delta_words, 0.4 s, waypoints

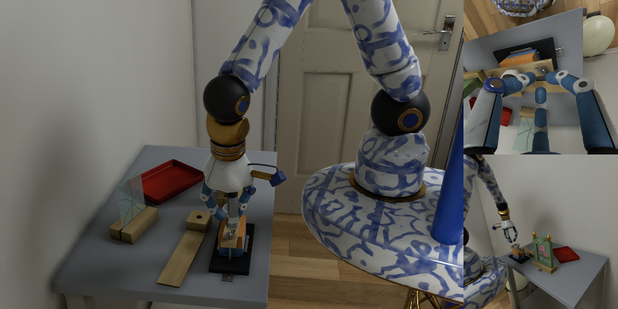R -4 483 684, 2 99 14, -78 10 -62, 18, tips 0 -17 146, 15 8 146, -15 9 147. Base. Camera 608, 0 46 89, 100 0 0

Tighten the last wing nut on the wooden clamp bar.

R right 4 down 3 near 1 tipnear 1 ccw 47 tipright 6 open 1t500500500i500500500m500500500 B500500500
